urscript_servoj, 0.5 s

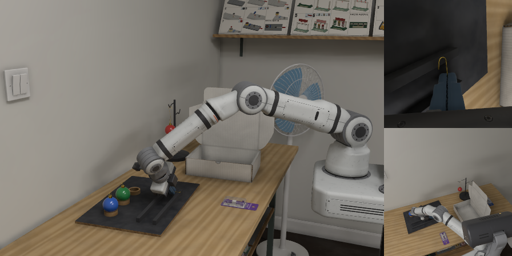R joints -30 67 59 -34 84 49, 651 202 31, -7 -69 -72, -7 -72 69, 0. Torso joints 490. Base. Camera 174 1505 612, 29 -93 -25, -96 -30 1
servoj([-0.5311, 1.1707, 1.0376, -0.5991, 1.4702, 0.8625])
rq_move(254)
set_torso([0.490])
set_base([0.000, 0.000, 0.0000])

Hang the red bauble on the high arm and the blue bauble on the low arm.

servoj([-0.5305, 1.1383, 1.0492, -0.5787, 1.4464, 0.8367])
rq_move(248)
